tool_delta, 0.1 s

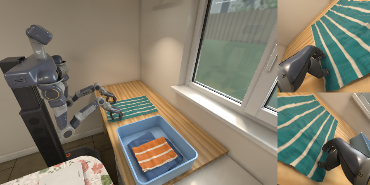R -201 724 908, 1 100 0, 93 -1 37, 44, tips 15 17 124, 21 77 126, 4 76 125, -12 77 122, -28 79 109. L -289 727 1155, 1 100 0, -93 1 -37, 45, tips 15 -16 124, 21 -77 125, 4 -76 125, -13 -77 122, -28 -79 109. Base. Camera 1542, 0 46 89, 100 0 0

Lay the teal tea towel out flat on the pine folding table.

R500499500500500500501t500500500i500500500m500500500r500500500l500500500 L500501503500500500498t500498500i500500500m500500501r500500500l500500499 B500500500
